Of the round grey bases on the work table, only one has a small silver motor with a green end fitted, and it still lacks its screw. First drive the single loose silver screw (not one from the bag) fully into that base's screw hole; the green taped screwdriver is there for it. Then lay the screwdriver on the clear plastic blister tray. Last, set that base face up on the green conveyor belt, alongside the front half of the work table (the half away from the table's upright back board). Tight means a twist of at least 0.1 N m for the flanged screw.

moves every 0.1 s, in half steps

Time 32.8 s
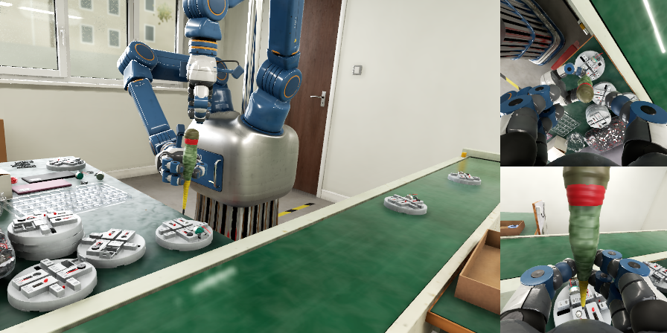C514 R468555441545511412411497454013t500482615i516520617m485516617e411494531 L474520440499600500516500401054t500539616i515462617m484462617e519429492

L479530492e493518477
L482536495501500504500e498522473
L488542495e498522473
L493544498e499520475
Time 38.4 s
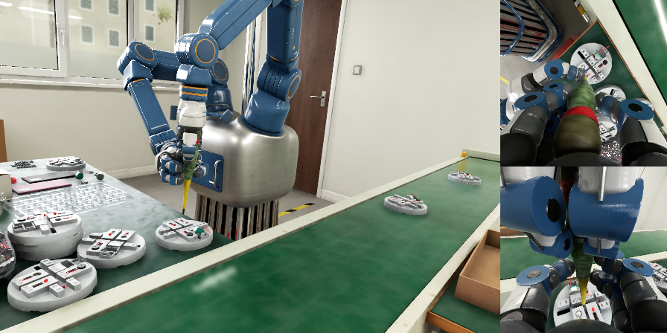C514 R468555441545511412411497454022t500476616i517523617m486520616e411494532 L469543439496600500516501401017t500523614i517479617m483489615e517441479

Rt500486500m499514501
Rt500491500
Li492517490
Rt500499500m500503500
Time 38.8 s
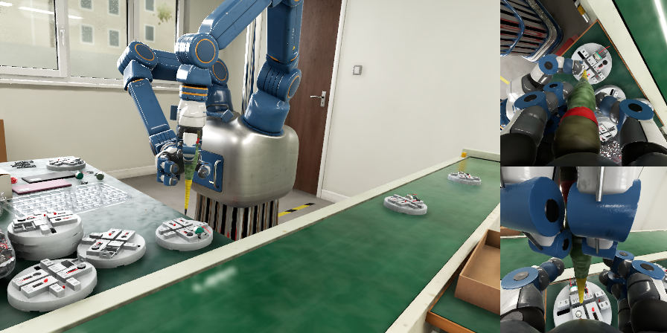C514 R468555441545511412411497454046t500464616i516533617m485533617e411494532 L469543439496600500516501401017t500523614i517479617m484489616e517441479

R499500504i499501500
R495500512
R489500524498500499500
R484500536498502499500 Li491517489m509503498
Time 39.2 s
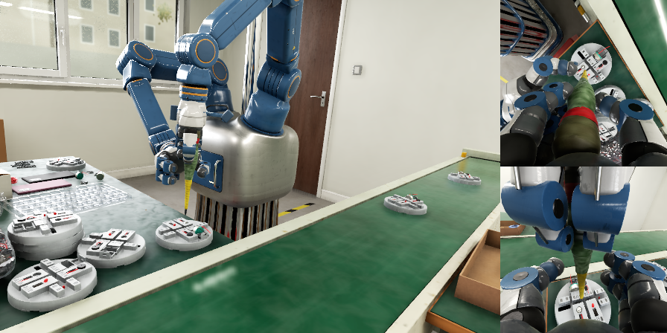C514 R467556443545510411411497454048t500464616i515534617m485534617e409494533 L469543439496600500516501401017t500523614i517479617m484489616e517441479

R481504548497506497500
R478506559494510495500 L501502502499500498500
R479510563492512494500 L501506504499500496500
R483512555492512494500 L499508504501500496500i490517489m510502498
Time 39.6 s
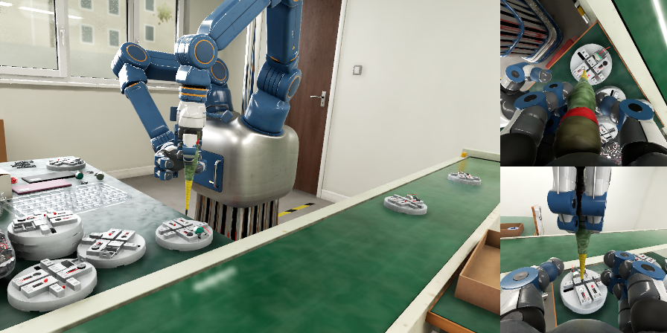C514 R462557456539506408408499460048t500464616i515534617m485534617e402495538 L469544439497600500516501401017t500523614i517479617m484489616e516441479

R491512540492512494500 L499508504501500496500
R495508526493510496500 L501506502499500496500
R497504518 L501504502
hold
